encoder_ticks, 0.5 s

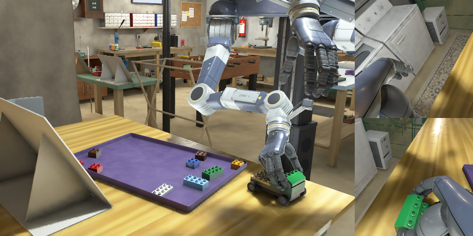R joints -38 42 -63 72 -5 -65 109, 298 335 1025, -6 56 -83, 99 13 2, 57, tips 19 8 124, 24 81 125, 6 81 124, -10 43 56, -22 42 51. L joints 82 97 -64 115 69 -108 96, 405 401 1299, 15 -7 -99, -39 -92 1, 96, tips 15 12 123, 21 -106 124, 4 -106 125, -13 -107 122, -28 -104 102. Torso joints 751. Base. Camera 1008 854 1426, -54 -80 -27, -83 56 1
1614,2528,1331,2870,1990,1306,3285,57,19,8,124,24,81,125,6,81,124,-10,43,56,-22,42,51,2976,3152,1320,3361,2828,823,3135,96,15,12,123,21,-106,124,4,-106,125,-13,-107,122,-28,-104,102,751,0,0,2048

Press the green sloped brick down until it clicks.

1612,2533,1338,2879,2002,1283,3275,43,17,43,117,22,65,123,5,66,121,-10,43,56,-21,42,52,2975,3154,1323,3361,2831,820,3136,96,15,12,123,21,-106,124,4,-106,125,-13,-107,122,-28,-104,102,751,0,0,2048
